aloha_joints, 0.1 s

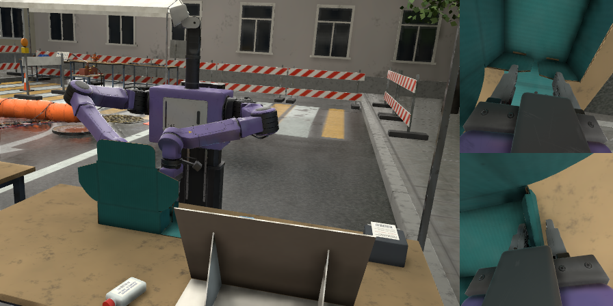R joints 104 31 54 102 -86 -63 93, 540 -121 817, 31 0 -95, 0 -100 0, 33. L joints 94 32 76 93 -59 -94 -2, 518 103 872, 1 0 -100, -100 1 -1, 62. Torso joints 714. Base. Camera 1731 595 1388, -94 -23 -25, -25 97 6
[1.649, 0.556, 1.334, 1.626, -1.027, -1.635, -0.029, 0.66, 1.818, 0.536, 0.946, 1.774, -1.494, -1.101, 1.623, 0.35, 0.714, 0.000, 0.000, 0.000]

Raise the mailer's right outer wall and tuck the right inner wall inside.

[1.631, 0.551, 1.327, 1.618, -1.042, -1.621, -0.036, 0.68, 1.813, 0.531, 0.945, 1.758, -1.484, -1.105, 1.613, 0.00, 0.714, 0.000, 0.000, -0.001]
